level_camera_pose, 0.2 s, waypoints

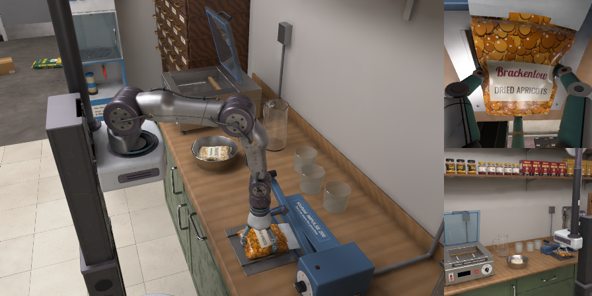R 119 913 851, 4 100 -1, -19 0 -98, 92, tips 0 -53 124, 50 29 123, -42 24 124. Camera 939, 0 55 84, 100 0 0
R530728463504600499481500402092t500500500i500500500m500500500

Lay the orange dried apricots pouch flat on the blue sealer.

R530722463507600499482500402111t500490499i504502500m486508498
